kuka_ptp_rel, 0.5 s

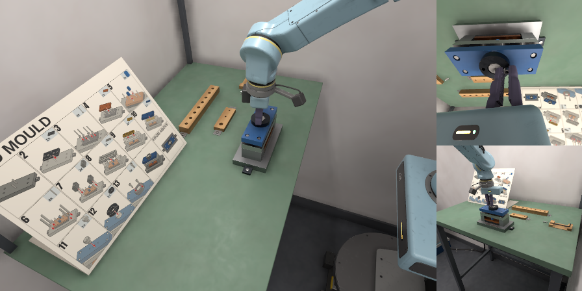R joints -4 31 4 95 -20 63 -19, 584 63 124, 1 0 -100, -20 98 0, 9. Torso joints 516. Camera 440 576 570, 33 -62 -71, -91 -41 -6

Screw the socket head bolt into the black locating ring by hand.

PTP_REL {A1 -9.42, A2 0.86, A3 -13.88, A4 -0.92, A5 8.46, A6 0.69, A7 53.94}
GRIP(6.4)
